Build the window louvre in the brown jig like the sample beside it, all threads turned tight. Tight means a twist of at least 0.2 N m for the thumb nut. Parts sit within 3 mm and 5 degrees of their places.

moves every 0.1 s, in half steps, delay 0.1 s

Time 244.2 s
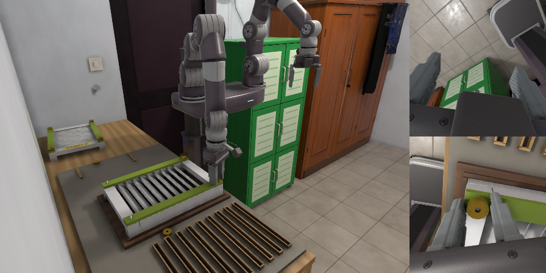C523 R508623445500600501463501407034e503498461 L608559527500600500402500518094e570463571

R499498502500396500500
R499498502500396500500
R500498503500394500500
R500498503500394500500
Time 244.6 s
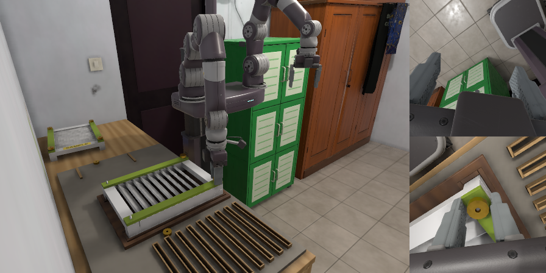C523 R508623445500600501542501409034e503499461 L608559527500600500402500518094e570463571

R500498503500396500500
R499498502500396500500
R499498502500394500500
R499498502500396500500
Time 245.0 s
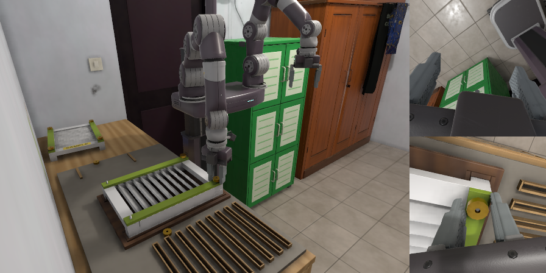C523 R508623445500600501595500467034e503499461 L608559527500600500402500518094e570463571

R500498503500396500500
R500498503498394499500
R499498502498394499500
R499498502500396500500
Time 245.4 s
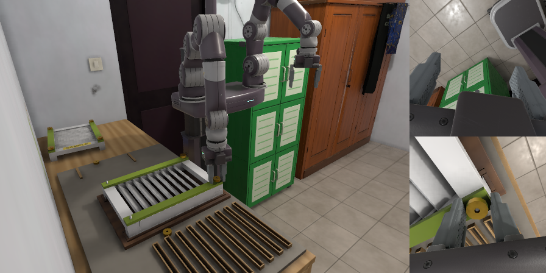C523 R508623445500600501593500537034e503499462 L608559527500600500402500518094e570463571

R499498502500420500466
R499498502499462502500
R499498504499490502500
hold
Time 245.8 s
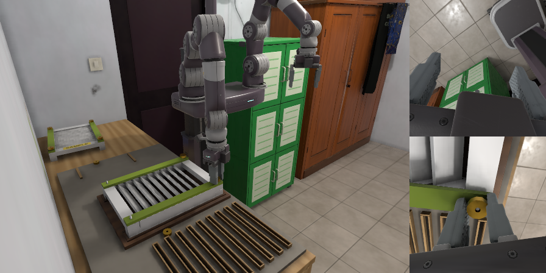C523 R508623445500600501558500581026e503499462 L608559527500600500402500518094e570463571

R500498503500526500500
R500498503500572500500
R500498503500604500500
R500498503500614500500
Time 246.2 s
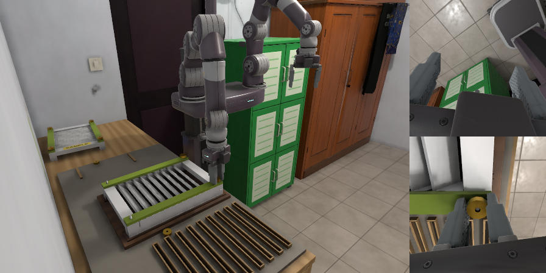C523 R508623445500600501583500556026e503499462 L608559527500600500402500518094e570463571

R500498503500614500500
R500498503500612500500
R500498503500614500500e501498493 Le500502500
R500498503500614500500
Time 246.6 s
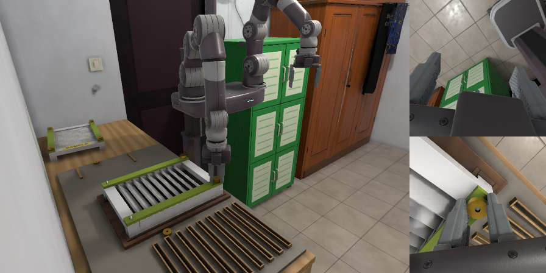C523 R508623445500600501596500473026e503498461 L608559527500600500402500518094e570464571

R500498503500614500500
R500498503500614500500
R500498503500612500500
R499498504500612500500
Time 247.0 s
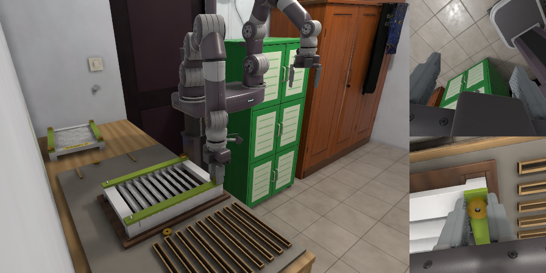C523 R508623445500600501541501409026e503498461 L608559527500600500402500518094e570464571

R499498504500588500500
R499498504500542500500
R499498504500512500500
hold
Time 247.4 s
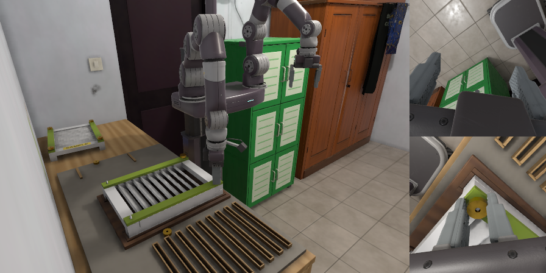C523 R508623445500600501492501400026e503498461 L608559527500600500402500518094e570464571

hold
R499498504500534500500
R499498504500564500500
R499498504500546500500
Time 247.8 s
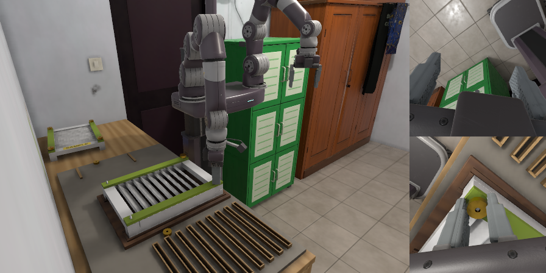C523 R508623445500600501475500403026e503498461 L608559527500600500402500518094e570464571

R499498504500516500500
hold
hold
R500498503500530500500
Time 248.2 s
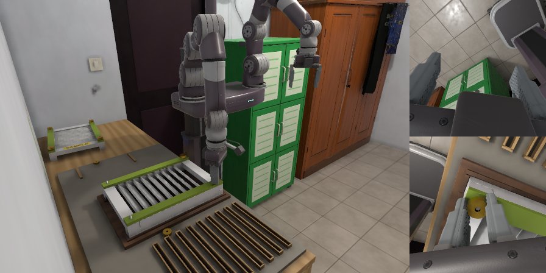C523 R507623445500600500462500408024e503498461 L608559527500600500402500518094e570464571

R500498503500554500500
R500498503500540500500
R500498503500516500500
hold
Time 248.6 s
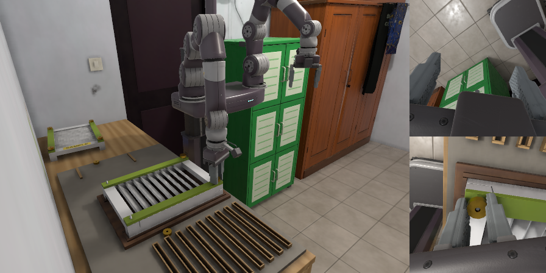C523 R508623445500600501441500420024e503498461 L608559527500600500402500518094e570464571

hold
R499498504500504500513
hold
hold
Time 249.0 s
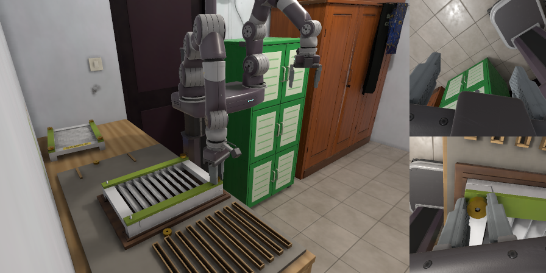C523 R507623446500600501440500420037e503498461 L608559527500600500402500518094e570464571

hold
R500484500
R500460500
R486456485500502500500
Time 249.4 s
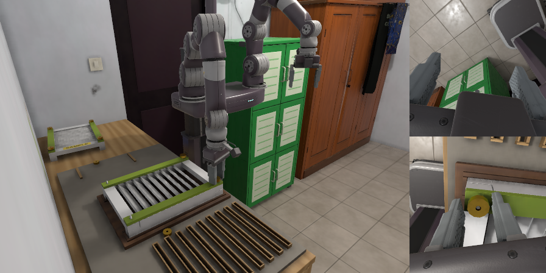C523 R508621446500600501439500421037e503495464 L608559527500600500402500518094e570464571

R459474459500508500500
R439492436500514500500
R434502427500514500500
R431504424500514500510
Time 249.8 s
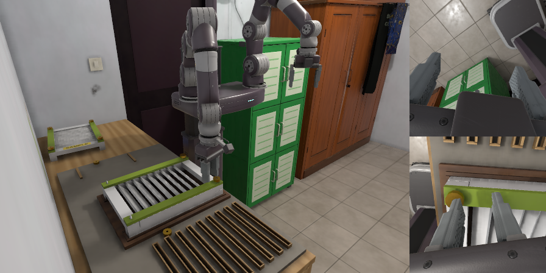C523 R498616435500600501434501425037e494496461 L608559527500600500402500518094e570464571

R431508424500514500500
R432512425499514502500
R433518428499514502500
R434524429499514502500
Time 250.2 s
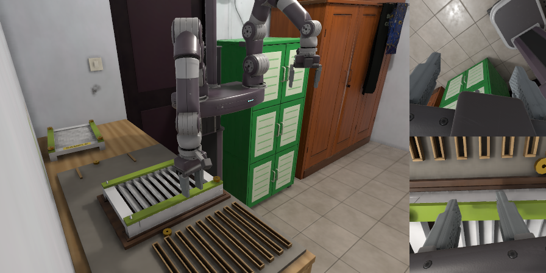C523 R484619418501600502426502433047e483505454 L608559527500600500402500518094e570464571

R435528428497514503500
R443526437499514502500
R456522453497510500500
R471512472496506502500
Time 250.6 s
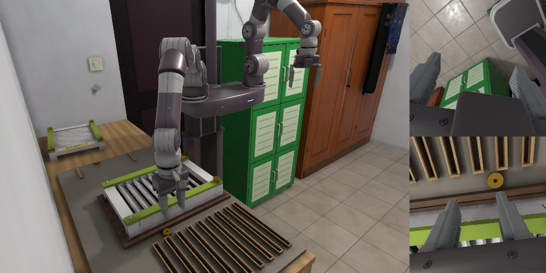C523 R471625403501600502419502441047e476518449 L607559527500600500402500518094e570464571

hold
R500498500
hold
R502500501500500500500
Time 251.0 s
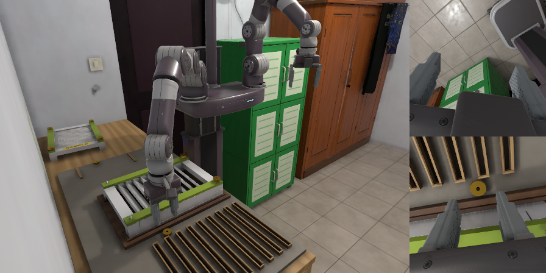C523 R468626401500600501418501442047e475519449 L607559527500600500402500518094e570464571

hold
hold
R499516502
R500538500
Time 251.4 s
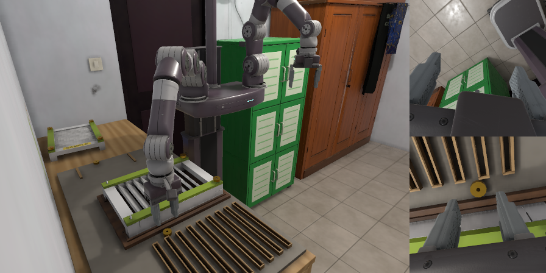C523 R468627400500600501418501442047e475521448 L607559527500600500402500518094e570464571

R500552500
R500554500
R500542503
R502524504
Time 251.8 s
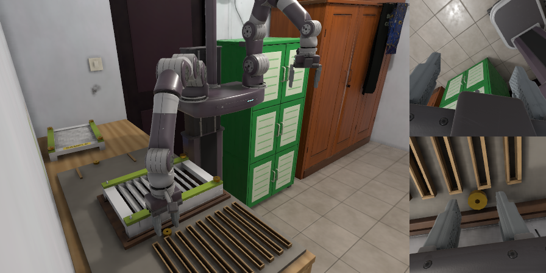C523 R468638400500600501418501442047e475531446 L607559527500600500402500518094e570464571

R502510504
R500500503
hold
hold
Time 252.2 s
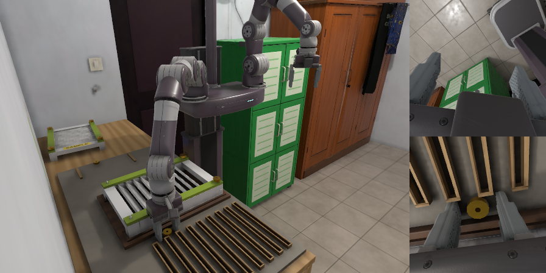C523 R468641400500600501418501442047e475532446 L607559527500600500402500518094e570464571

R500498503500500500460
R500498503500500500460
R500496503500500500461
hold
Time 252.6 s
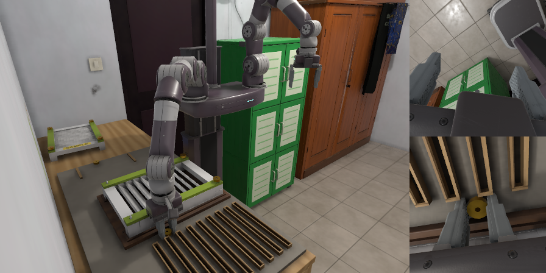C523 R468641400500600501418501442026e475532446 L607559527500600500402500518094e570464571

R502492501
R502470501
R499444502500494500500
R495430503500462500500
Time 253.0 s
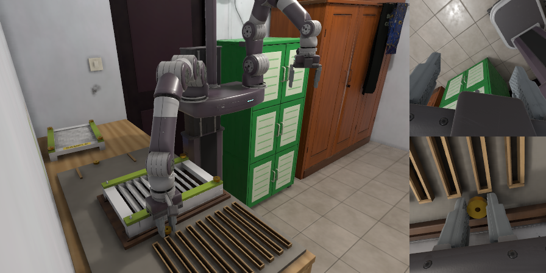C523 R468635400500600501419501441026e475527447 L607559527500600500402500518094e570464571

R489424504500426500500
R483420504500408500500
R482420503500404500500
R483430501503402500500
